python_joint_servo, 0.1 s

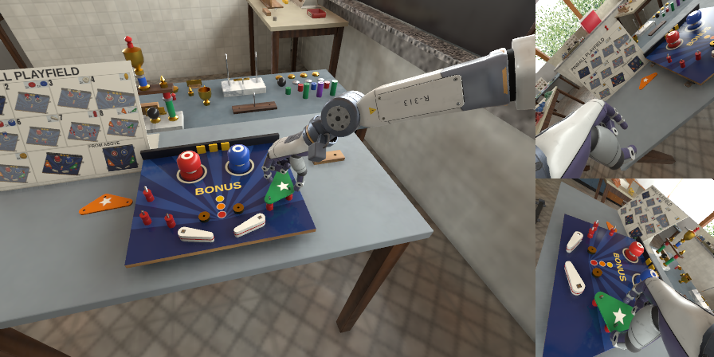R joints 121 41 -139 104 -59 24 166, 553 -150 891, -4 2 -100, 61 79 -1, 34, tips 15 13 124, 15 81 125, 7 43 74, -10 40 66, -21 39 59. L joints -34 70 65 127 84 -87 13, 379 443 1007, 0 0 -100, -99 10 0, 18, tips 15 -24 124, 15 -70 125, 6 -44 74, -10 -40 66, -21 -39 59. Torso joints 614. Base. Head -13 44. Camera 130 -18 1329, 70 -16 -70, -22 -98 0
right.servo_j([2.118, 0.719, -2.423, 1.807, -1.022, 0.423, 2.900])
right.gripper.move(0.034)
right.move_thumb(0.015, 0.013, 0.124)
right.move_index(0.015, 0.081, 0.125)
right.move_middle(0.007, 0.043, 0.074)
right.move_ring(-0.010, 0.040, 0.066)
right.move_little(-0.021, 0.039, 0.059)
left.servo_j([-0.596, 1.220, 1.134, 2.215, 1.464, -1.520, 0.235])
left.gripper.move(0.018)
left.move_thumb(0.015, -0.024, 0.124)
left.move_index(0.015, -0.070, 0.125)
left.move_middle(0.006, -0.044, 0.074)
left.move_ring(-0.010, -0.040, 0.066)
left.move_little(-0.021, -0.039, 0.059)
torso.move(0.614)
base.move(0.000, 0.000, 0.000)
head.move(-0.221, 0.769)

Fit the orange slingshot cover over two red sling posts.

right.servo_j([2.125, 0.722, -2.420, 1.808, -1.018, 0.432, 2.899])
right.gripper.move(0.035)
right.move_index(0.015, 0.080, 0.125)
right.move_middle(0.007, 0.043, 0.075)
right.move_little(-0.020, 0.039, 0.059)
